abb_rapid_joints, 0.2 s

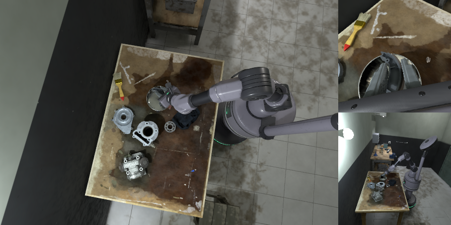R joints -15 34 109 -83 35 -75, 596 19 117, 53 -37 -77, -57 -82 0, 29. Torso joints 28. Camera 490 304 1164, 3 -16 -99, -98 -18 0
MoveAbsJ [-14.9,33.6,108.6,-82.8,35.5,-75.2], vmax, fine, tool0;
g_MoveTo 29.1;
Set_torso [27.6];

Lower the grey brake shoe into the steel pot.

MoveAbsJ [-15.0,35.5,108.4,-85.3,35.0,-72.1], vmax, fine, tool0;
g_MoveTo 25.1;
